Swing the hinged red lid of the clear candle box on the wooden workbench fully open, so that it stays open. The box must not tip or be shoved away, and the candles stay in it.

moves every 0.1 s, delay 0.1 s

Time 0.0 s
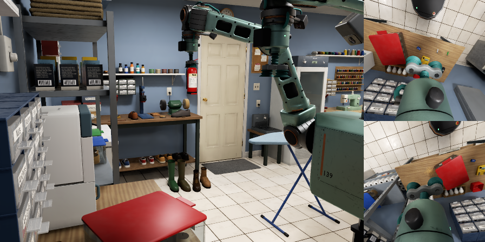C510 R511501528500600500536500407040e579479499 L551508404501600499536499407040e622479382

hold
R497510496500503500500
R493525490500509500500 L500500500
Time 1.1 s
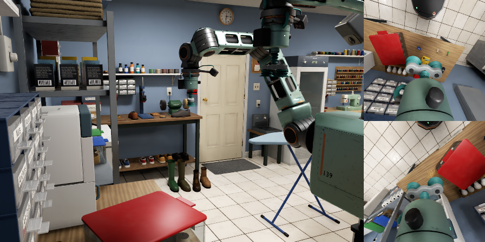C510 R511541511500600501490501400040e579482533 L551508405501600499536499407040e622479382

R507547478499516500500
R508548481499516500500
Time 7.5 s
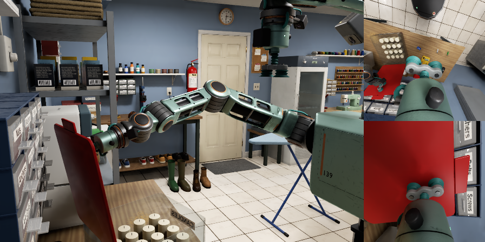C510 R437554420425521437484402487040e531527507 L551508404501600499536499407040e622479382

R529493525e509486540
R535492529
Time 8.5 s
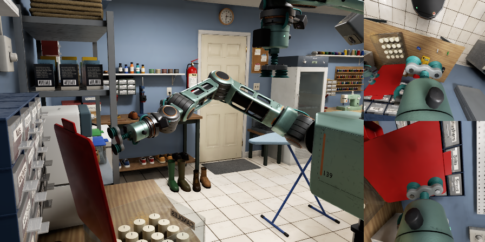C510 R455551436425521437484402487040e538519532 L551508404501600500536499407040e622479382

R500500500
hold
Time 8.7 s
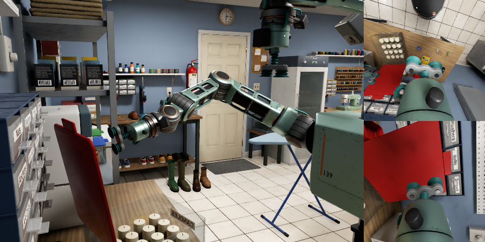C510 R455550436425521437484402487040e538519532 L551508404501600499536499407040e622479382

hold
hold
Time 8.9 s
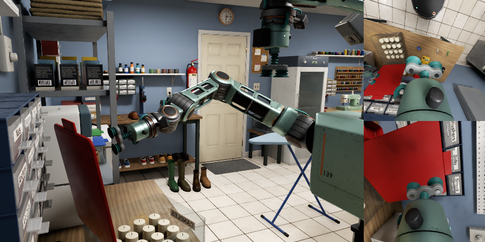C510 R455551436425521437484402487040e538519532 L551508404501600500536499407040e622479382

hold
hold
hold
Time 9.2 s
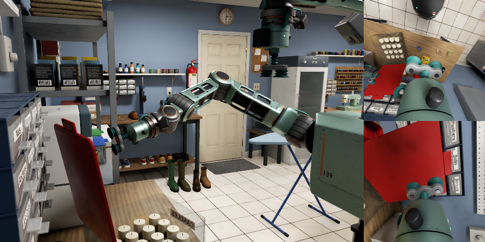C510 R455551436425521437484402487040e538519532 L551508404501600500536499407040e622479382

hold
hold
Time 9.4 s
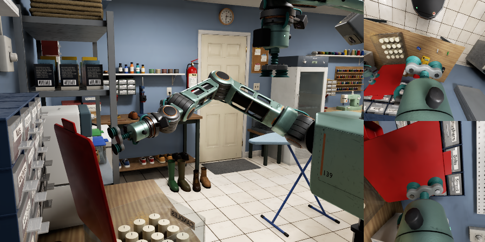C510 R455551436425521437484402487040e538519532 L551508404501600499536499407040e622479382

hold
hold
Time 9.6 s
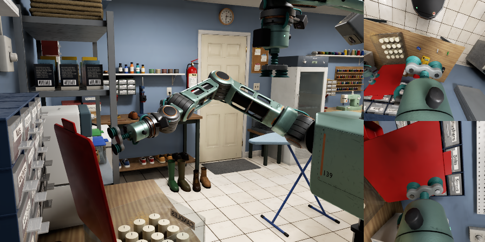C510 R455551436425521437484402487040e538519532 L551508404501600500536499407040e622479382

done
